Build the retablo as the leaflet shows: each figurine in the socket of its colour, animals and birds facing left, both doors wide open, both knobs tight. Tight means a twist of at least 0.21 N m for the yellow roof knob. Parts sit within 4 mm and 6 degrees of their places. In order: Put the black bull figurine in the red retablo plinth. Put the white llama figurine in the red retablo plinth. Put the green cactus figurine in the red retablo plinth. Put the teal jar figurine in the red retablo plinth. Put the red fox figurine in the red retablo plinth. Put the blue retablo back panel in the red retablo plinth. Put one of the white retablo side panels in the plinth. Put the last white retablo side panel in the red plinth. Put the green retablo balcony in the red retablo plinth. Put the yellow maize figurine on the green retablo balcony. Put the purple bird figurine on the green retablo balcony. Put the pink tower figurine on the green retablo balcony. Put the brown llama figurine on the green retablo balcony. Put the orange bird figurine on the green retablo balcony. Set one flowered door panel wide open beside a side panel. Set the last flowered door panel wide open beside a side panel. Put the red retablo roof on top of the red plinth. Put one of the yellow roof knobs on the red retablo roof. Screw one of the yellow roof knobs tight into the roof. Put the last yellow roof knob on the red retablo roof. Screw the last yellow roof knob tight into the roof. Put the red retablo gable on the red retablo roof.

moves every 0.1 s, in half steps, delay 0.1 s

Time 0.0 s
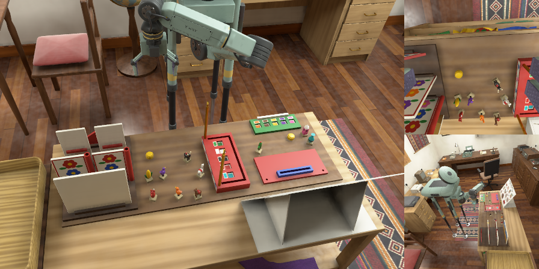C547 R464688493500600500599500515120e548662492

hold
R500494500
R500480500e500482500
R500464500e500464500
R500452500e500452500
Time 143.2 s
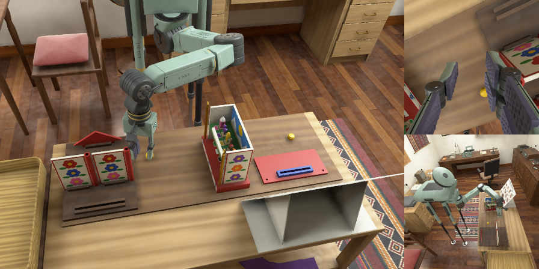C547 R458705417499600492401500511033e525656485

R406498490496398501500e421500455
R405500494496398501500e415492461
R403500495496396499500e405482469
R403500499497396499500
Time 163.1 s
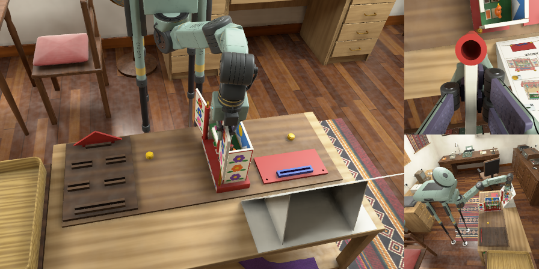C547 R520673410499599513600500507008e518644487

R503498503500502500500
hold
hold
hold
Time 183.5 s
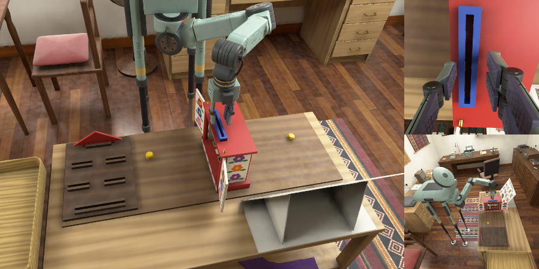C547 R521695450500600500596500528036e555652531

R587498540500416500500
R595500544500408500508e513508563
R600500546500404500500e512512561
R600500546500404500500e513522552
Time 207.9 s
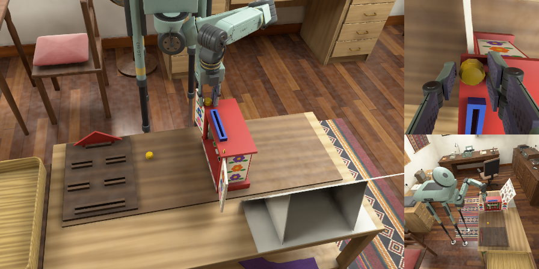C547 R511701476500600500592500538036e560656550

R500500500500378500500e497492505
R500500500498380501500e502506499
R500500500498378501500e499500503
R500500500500380500500e501500502
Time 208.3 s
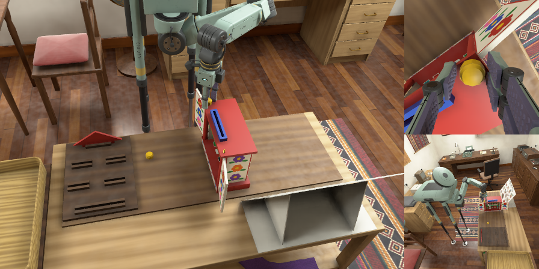C547 R511701476500600500530500595036e558652552

R500500500500376500500e502502499
R500500500500378500500e501498502
R500500500500376500500e499496503
R500500500500376500500e500500500
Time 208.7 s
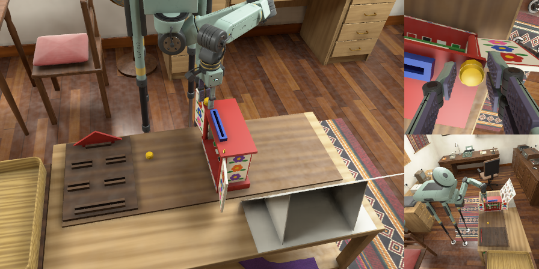C547 R511701476500600500445500584036e558652552

R500500500500380500500e501500502
R500500500498380501500e499498504
R500500500498380501500e501502502
R500500500500378500500e505510496
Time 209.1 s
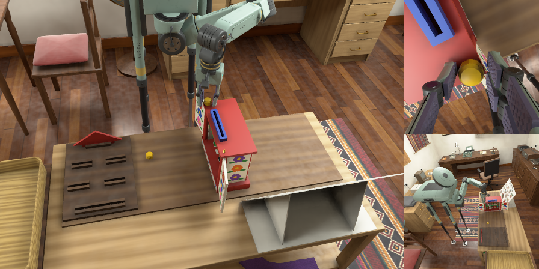C547 R511701476500600500401500512036e558651552

R500500500500378500500e501504497
R500500500500380500500e498496501
R500500500500382500500e500500500
R500500500500380500500e502502499
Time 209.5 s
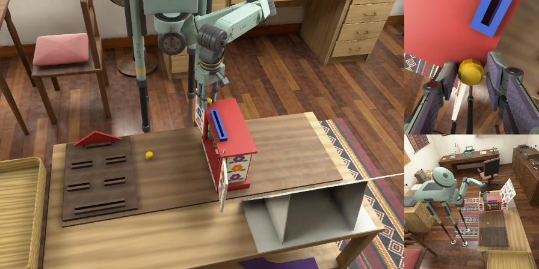C547 R511701476500600500427500432036e558652552

R500500500500378500500e499496503
R500500500500378500500e500498500
R500500500500378500500e502504499
R500500500500376500500e499496503
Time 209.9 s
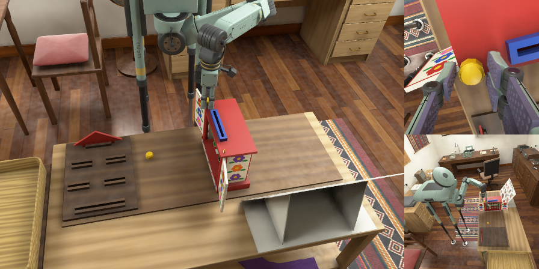C547 R511701476500600500505500400036e558652552

R500500500500386500464e499498503
R500500500500428500500e502502499
R500500500500472500500
R500500500500494500500
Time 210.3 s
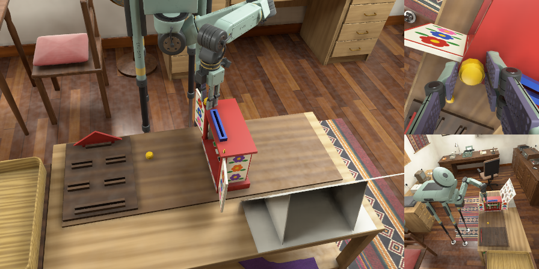C547 R511701476500600500565500424030e558652552

hold
hold
hold
hold
R502500499500550500500
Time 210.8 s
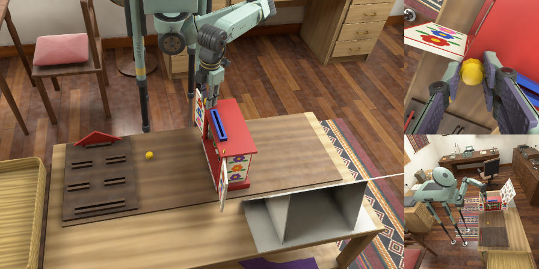C547 R511701476500600500566500425026e558651552

R502500499500598500500e521556476
R502500499500618500500e518552477
R501500497500622500500e510530486
R501500497500624500500e501504497
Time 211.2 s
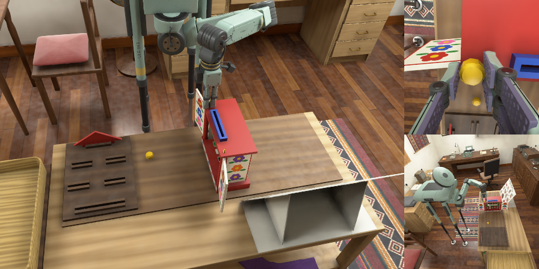C547 R511701476500600500506500400026e561660548

R501500497500622500500e499494503
R499500498500624500500e501504497
R499500498500622500500e501504497
R499500498500620500500e499500498
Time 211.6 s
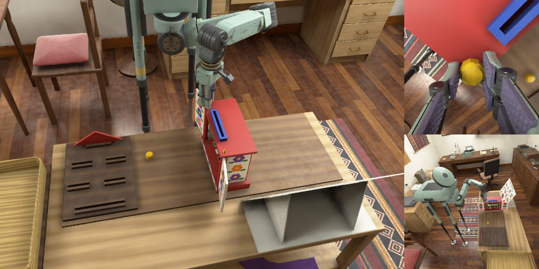C547 R511701476500600500435500424026e561660548

R499500498500624500500e499500498
R499500498500622500500e497496499
R499500498500622500500e496490501
R497500499500624500500e499498498
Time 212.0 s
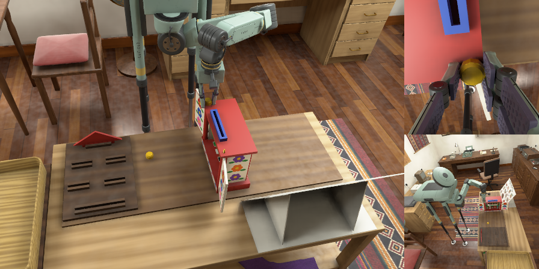C547 R511701476500600500400500501026e561661548

R497500499500622500500e499498498
R497500499500624500500e498494501
R498500501500622500500e501506496
R498500501500622500500e501506496
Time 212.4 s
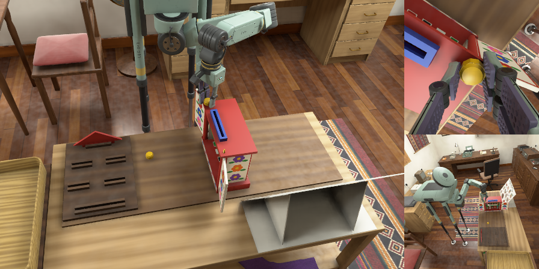C547 R511701476500600500437500577026e561660548

R498500501500624500500e500498500
R498500501500624500500e500498500
R498500501500622500500e500500500
R498500501500622500500e499496503
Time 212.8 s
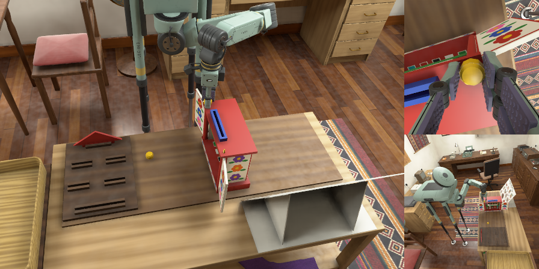C547 R511701476500600500519500598026e561660548

R500500500500622500500e501500502
R501500502500622500500e500502500
R501500502500624500500e500502500
R501500502500622500500e503510495
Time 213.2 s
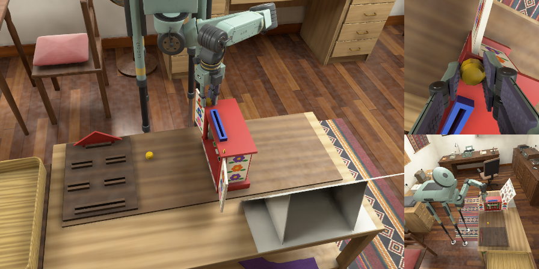C547 R511701476500600500587500549026e561661548

R500500500500614500515
R500500500500572500510
R500500500500530500500
hold
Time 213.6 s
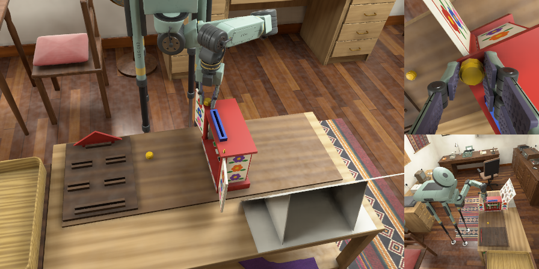C547 R511701476500600500597500476031e562665546

R500500500500492500500
R502500499500450500500e493470517
R500500500500404500500
R500500500500382500500
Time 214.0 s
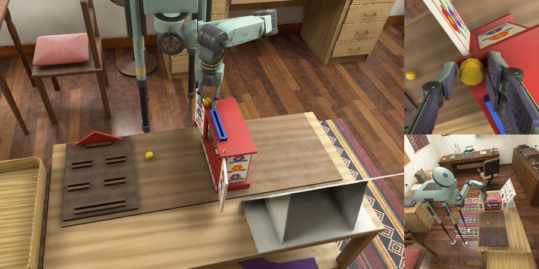C547 R511701476500600500600500497036e561660548

R500500500500376500500e477434531
R500500500500376500500e484456520
R501500502500376500500e494486508
R500500500498378501500e499500504
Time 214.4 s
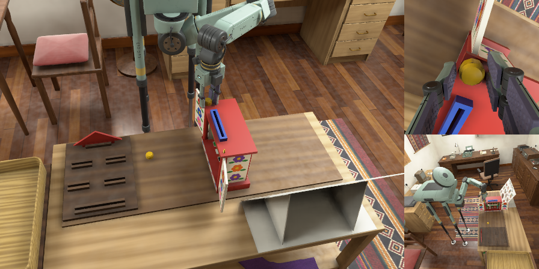C547 R511701476500600500573500568036e558651552

R502500499498376501500e501502502
R500500500500376500500e503508497
R500500500500376500500e505510496
R500500500500378500500e498496501
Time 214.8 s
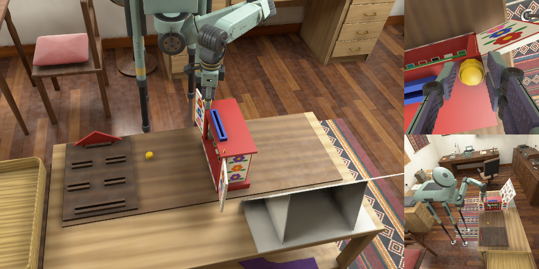C547 R511701476500600500493500600036e558652552

R500500500500374500500e499494503
R500500500500376500500e500500500
R500500500500380500500e500500500
R500500500500380500500e499496503
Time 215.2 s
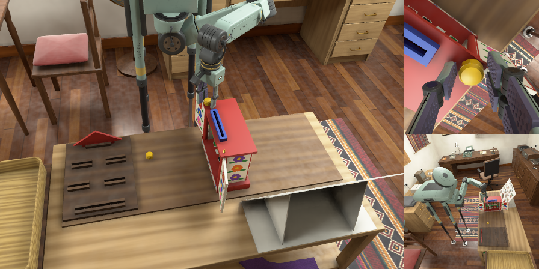C547 R511701476500600500418500557036e558652552

R500500500500374500500e501500502
R500500500500376500500e503508497
R500500500500376500500e502504499
R500500500499376498500e499496503
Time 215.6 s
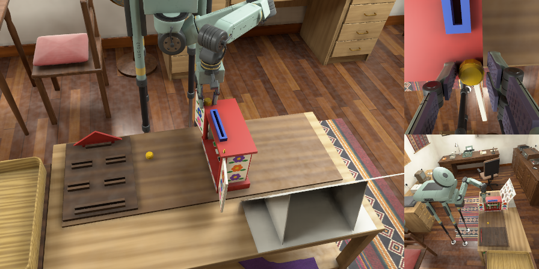C547 R511701476500600500407500463036e558652552

R500500500499376498500e500500500
R500500500500376500500e500500500
R500500500498378501500e497494503
R500500500500378500500e501498502
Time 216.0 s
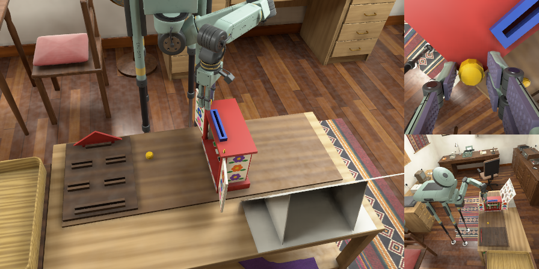C547 R511701476500600500460500408036e558652552

R500500500500386500464e500498500
R500500500500426500500
R500500500500470500500e501500502
hold
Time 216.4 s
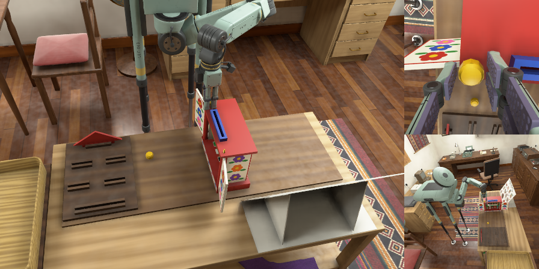C547 R511701476500600500533500406033e557651552

hold
hold
hold
hold
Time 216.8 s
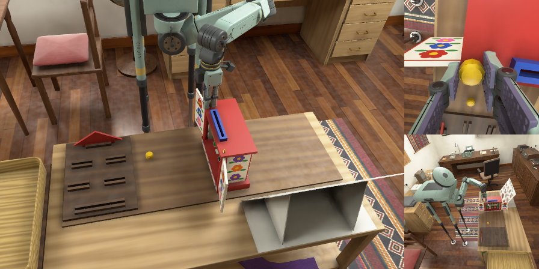C547 R511701476500600500536500407026e558651552

R500500500500546500500
R500500500500590500500
R500500500500612500500
R499500498500612500500e511534484
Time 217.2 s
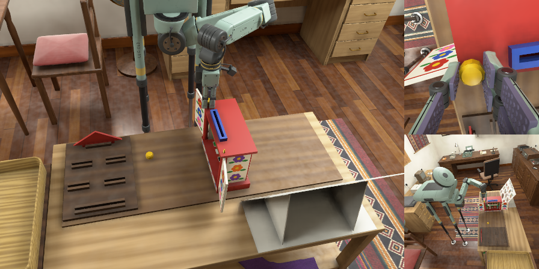C547 R511701476500600500496500400026e559655550

R499500498500610500500e506518492
R498500501500610500500e501504497
R498500501500612500500e498496501
R498500501500610500500e499502498
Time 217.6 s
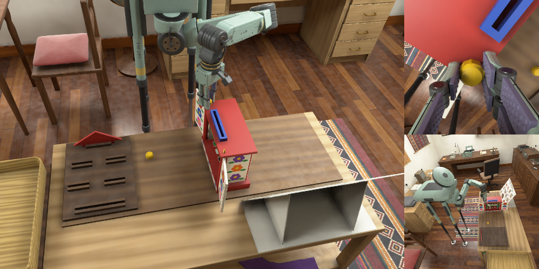C547 R511701476500600500419500441026e561660548

R500500500502612499500e500500500
R500500500502612499500e501502497
R500500500500612500500e500500500
R500500500500612500500e500500500
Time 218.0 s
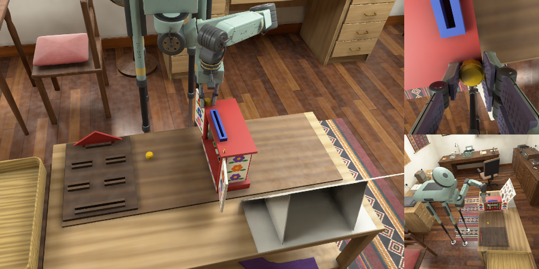C547 R511701476500600500400500507026e561661548

R500500500500612500500e498496501
R500500500500608500500e497492503
R500500500500588500500
R500500500500564500500e502510493
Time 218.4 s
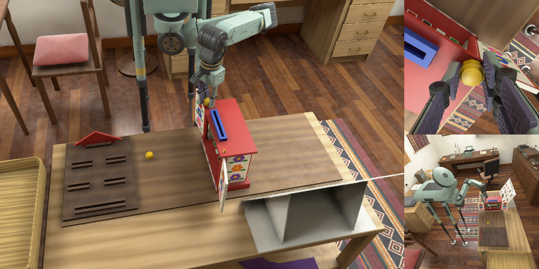C547 R511701476500600500434500575026e561660548

R500500500500550500500e498494501
R500500500500546500500e497490505
R500500500499548498500
R500500500500550500500e500500500
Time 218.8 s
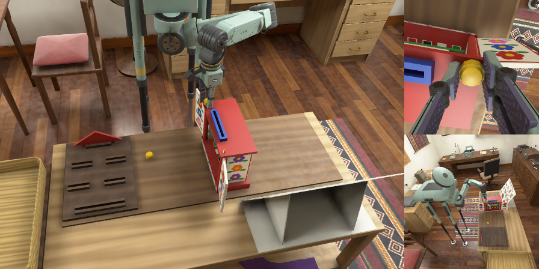C547 R511701476500600500466500594026e561660548

R502500499500550500500e496488506
R502500499500546500500
R502500499500536500500
R502500499500524500500
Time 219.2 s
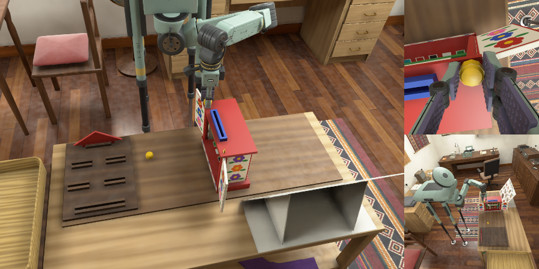C547 R511701476500600500499500600026e561660549

R500500500500498500500
hold
hold
hold
